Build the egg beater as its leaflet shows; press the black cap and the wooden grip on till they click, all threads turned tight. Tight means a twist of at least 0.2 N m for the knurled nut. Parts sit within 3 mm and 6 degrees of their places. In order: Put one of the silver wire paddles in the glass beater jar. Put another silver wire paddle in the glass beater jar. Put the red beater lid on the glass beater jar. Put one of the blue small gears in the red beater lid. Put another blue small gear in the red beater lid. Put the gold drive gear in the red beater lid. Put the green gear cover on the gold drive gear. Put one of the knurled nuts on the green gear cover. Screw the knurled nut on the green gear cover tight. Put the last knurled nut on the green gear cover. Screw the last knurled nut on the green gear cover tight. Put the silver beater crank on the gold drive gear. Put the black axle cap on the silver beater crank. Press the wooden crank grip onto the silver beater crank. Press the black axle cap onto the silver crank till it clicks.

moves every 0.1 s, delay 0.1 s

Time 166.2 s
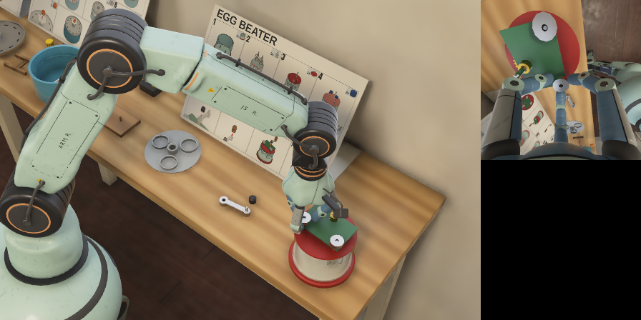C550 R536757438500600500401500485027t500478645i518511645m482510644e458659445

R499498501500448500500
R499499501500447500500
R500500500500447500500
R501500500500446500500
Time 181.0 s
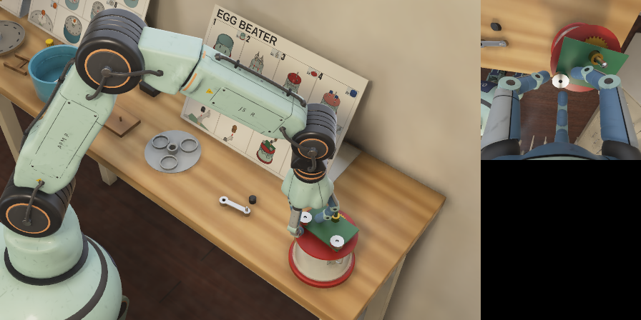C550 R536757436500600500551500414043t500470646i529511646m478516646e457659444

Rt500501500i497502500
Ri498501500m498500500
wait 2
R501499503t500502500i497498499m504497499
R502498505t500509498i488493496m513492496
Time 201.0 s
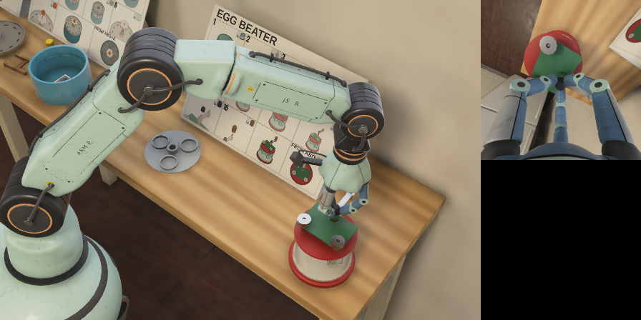C550 R551752440494600494564508576017t500483645i514507645m485508645e471669445

Ri505504501m496503501
Ri503502501
hold
hold
R501492500t500497500i503501500m497502500
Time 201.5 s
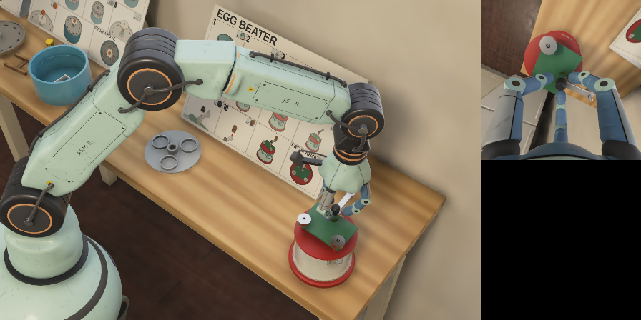C550 R551752440494600494564508576029t500477646i520512646m480511646e471669445

R500483502
R495481507
R487484514
R476487524
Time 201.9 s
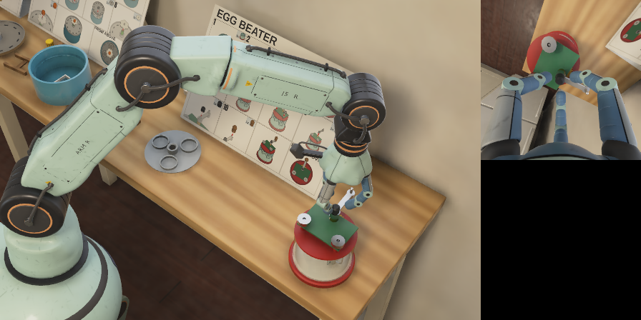C550 R551746441494600494564508576035t500475646i522512646m478513646e469667446

R468489533
R463493537
R462495538501500500500
R462497537
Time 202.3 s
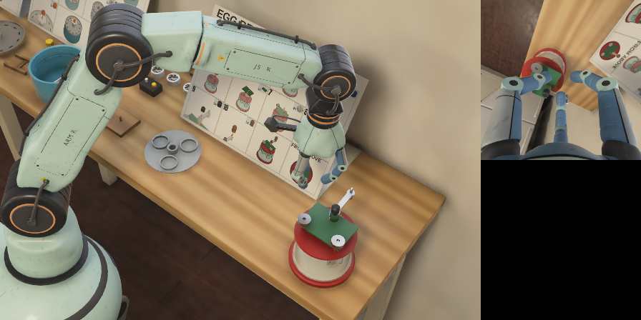C550 R537742454494600494564508576036t500474646i523513646m477513646e457659450

R461498537501501500500
R461499538
R461500538501500500500
R462501537501500500500
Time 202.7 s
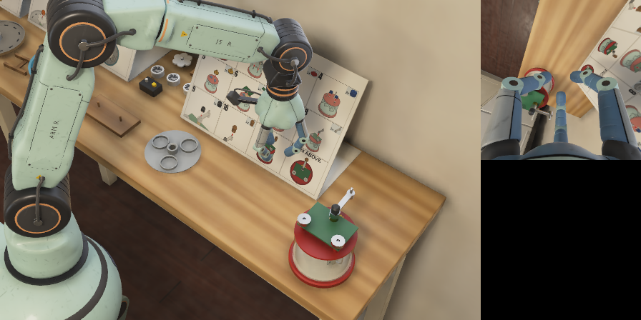C550 R518741472496600495565507576036t500474646i523513646m477513646e439652454

R462501537
R462501537
R462502537501500500500
R462503537
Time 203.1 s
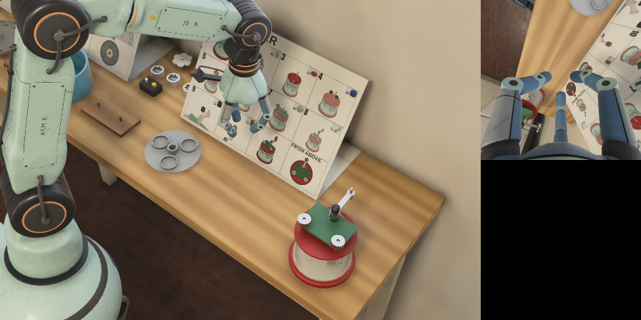C550 R503741486496600495565506576036t500474646i523513646m477513646e432650454

R462503537
R461503538501501500500
R462503538502501500500
R462504538
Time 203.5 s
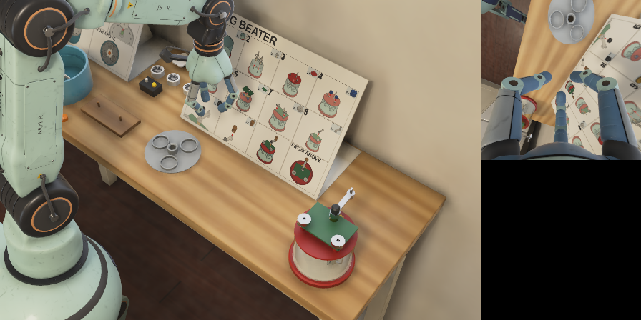C550 R485743503497600495566505575036t500474646i523513646m477513646e426649453

R461505538
R461505538
R462505538501500500500
R462505538
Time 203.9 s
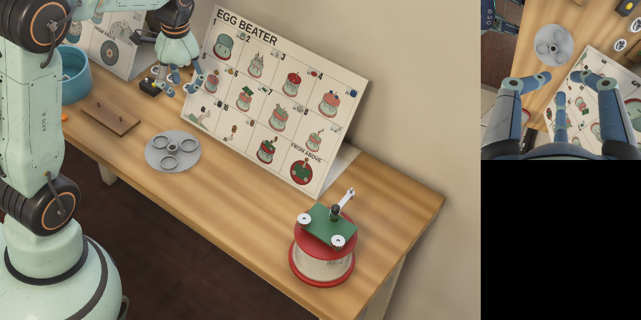C550 R468744519498600496566504575036t500474646i523513646m477513646e424649455

R461506538
R461507538502501501500
R462507538
R462506537501500500500
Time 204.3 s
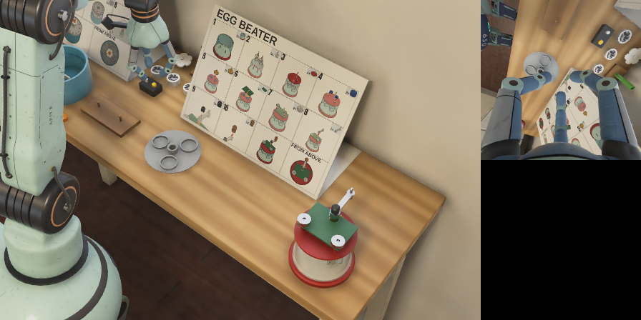C550 R451747535498600497566503575036t500474646i523513646m477513646e425650462

R462507537501500500500
R461508538
R462509537501500500500
R462509538
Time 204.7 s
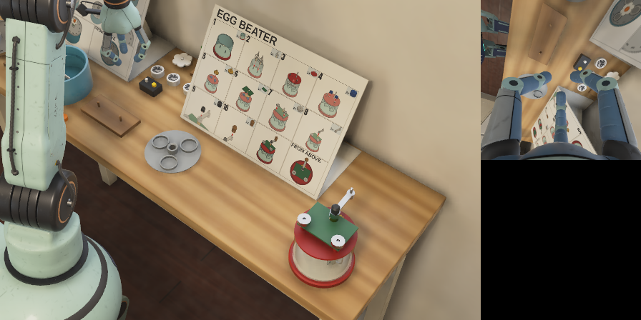C550 R434750551499600498567502575036t500474646i523513646m477513646e423654473

R462509538501501500500
R461510537
R462511537502500500500
R462512537
